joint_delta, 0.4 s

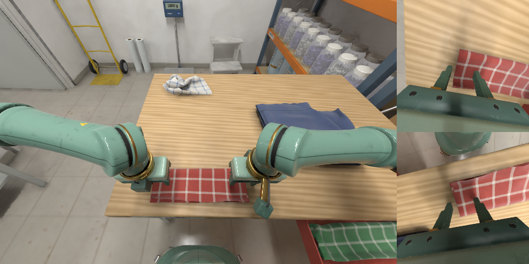R joints 78 41 -80 143 108 -120 139, 340 -126 832, 9 6 -99, 0 100 6, 49. L joints 95 39 -97 142 103 -103 -44, 340 119 830, 8 -6 -99, 1 -100 6, 49. Torso joints 223. Base. Head 0 52. Camera 193 0 1249, 61 0 -79, 0 -100 0

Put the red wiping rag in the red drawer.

R469491488484456507487483 L472489487483464505496482 B500500500 E499500
